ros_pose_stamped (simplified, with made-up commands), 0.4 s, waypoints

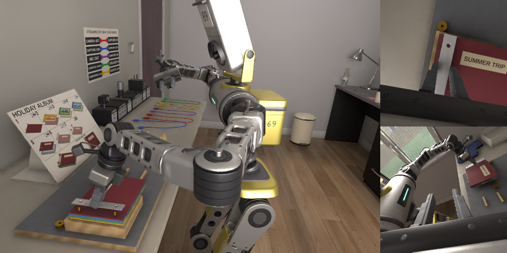R 280 -153 335, -2 97 -25, 93 -7 -36, 35. L 457 282 108, 34 -5 -94, -21 -98 -3, 23. Base. Camera 262 888 545, -7 -94 -34, -100 6 4
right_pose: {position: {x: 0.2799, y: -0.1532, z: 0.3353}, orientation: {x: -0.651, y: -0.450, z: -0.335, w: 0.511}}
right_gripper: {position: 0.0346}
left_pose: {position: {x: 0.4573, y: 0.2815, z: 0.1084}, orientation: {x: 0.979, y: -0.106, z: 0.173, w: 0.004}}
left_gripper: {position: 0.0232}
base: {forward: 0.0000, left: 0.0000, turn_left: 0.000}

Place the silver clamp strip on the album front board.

right_pose: {position: {x: 0.2801, y: -0.1533, z: 0.3352}, orientation: {x: -0.651, y: -0.450, z: -0.335, w: 0.511}}
left_pose: {position: {x: 0.4598, y: 0.2918, z: 0.1018}, orientation: {x: 0.979, y: -0.107, z: 0.174, w: -0.002}}
left_gripper: {position: 0.0132}
base: {forward: -0.0002, left: 0.0000, turn_left: 0.000}
